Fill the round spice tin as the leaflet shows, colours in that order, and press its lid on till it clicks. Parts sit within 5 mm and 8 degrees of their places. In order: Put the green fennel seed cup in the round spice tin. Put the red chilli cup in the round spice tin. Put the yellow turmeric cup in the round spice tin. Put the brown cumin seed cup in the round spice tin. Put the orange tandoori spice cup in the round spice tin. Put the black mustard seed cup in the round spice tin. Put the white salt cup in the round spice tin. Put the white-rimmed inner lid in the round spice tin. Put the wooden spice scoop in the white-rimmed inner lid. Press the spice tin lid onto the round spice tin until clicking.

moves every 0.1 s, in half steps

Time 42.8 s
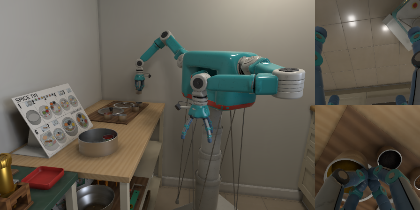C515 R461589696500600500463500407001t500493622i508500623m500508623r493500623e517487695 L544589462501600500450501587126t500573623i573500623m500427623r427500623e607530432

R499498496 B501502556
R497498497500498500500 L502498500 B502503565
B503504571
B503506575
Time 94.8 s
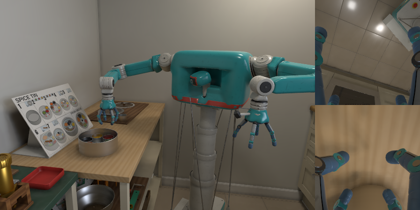C515 R433605545501600501561500420068t500459623i541500623m500541623r459500623e438544615 L595589454501600500415500552126t500573623i573500623m500427623r427500623e668529460

R502494509 B481499448
B478498439
R498498500 L498500498 B476497430
L498498500 B477496426
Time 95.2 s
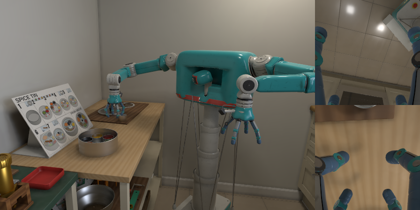C515 R437604576501600500548500412068t500459623i541500623m500541623r459500623e452544642 L584589460501600500424501565126t500573623i573500623m500427623r427500623e656530455

B479494429
R500498500 B483492435
B488491444
B494490462
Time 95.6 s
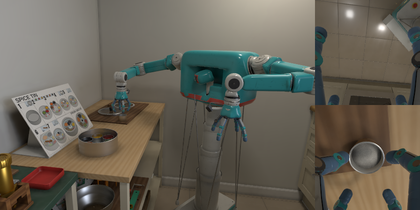C515 R442604598501600500537500407068t500459623i541500623m500541623r459500623e467544664 L574588465501600500432501574126t500573623i573500623m500427623r427500623e645530451

R500498498
R500498496 L502500498
R502498496 L504498500
hold
